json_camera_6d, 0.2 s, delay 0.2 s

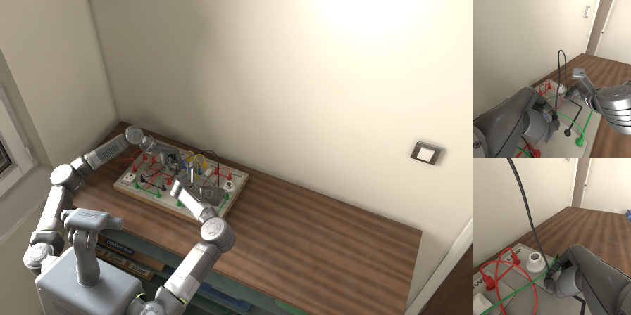R -74 151 1858, 18 15 97, 97 16 -20, 2, tips 15 34 125, 16 55 126, 7 46 63, -11 43 56, -22 42 51. L -248 53 1803, 31 92 23, -87 37 -33, 0, tips 16 -37 124, 16 -59 125, 7 -45 63, -10 -43 56, -22 -42 51. Base. Camera 2364, 2 -68 -74
{"right": {"position": [-0.074, 0.151, 1.858], "rotation": [0.183, -0.977, 0.113, 0.966, 0.157, -0.204], "gripper": 0.002, "thumb": [0.015, 0.034, 0.125], "index": [0.016, 0.055, 0.126], "middle": [0.007, 0.046, 0.063], "ring": [-0.011, 0.043, 0.056], "little": [-0.022, 0.042, 0.051]}, "left": {"position": [-0.248, 0.053, 1.803], "rotation": [0.395, 0.098, -0.914, -0.867, 0.370, -0.335], "gripper": 0.000, "thumb": [0.016, -0.037, 0.124], "index": [0.016, -0.059, 0.125], "middle": [0.007, -0.045, 0.063], "ring": [-0.010, -0.043, 0.056], "little": [-0.022, -0.042, 0.051]}, "base": [0.000, 0.000, 0.000]}

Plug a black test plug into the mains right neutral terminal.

{"right": {"position": [-0.076, 0.158, 1.865], "rotation": [0.161, -0.979, 0.123, 0.973, 0.137, -0.185], "gripper": 0.000, "thumb": [0.018, 0.065, 0.111], "index": [0.022, 0.027, 0.111], "middle": [0.007, 0.046, 0.063], "ring": [-0.011, 0.043, 0.055], "little": [-0.022, 0.042, 0.051]}, "left": {"position": [-0.248, 0.053, 1.803], "rotation": [0.395, 0.098, -0.914, -0.867, 0.370, -0.335], "gripper": 0.000, "thumb": [0.018, -0.062, 0.113], "index": [0.021, -0.034, 0.113], "middle": [0.007, -0.045, 0.063], "ring": [-0.010, -0.043, 0.056], "little": [-0.021, -0.041, 0.051]}, "base": [0.000, 0.000, 0.000]}
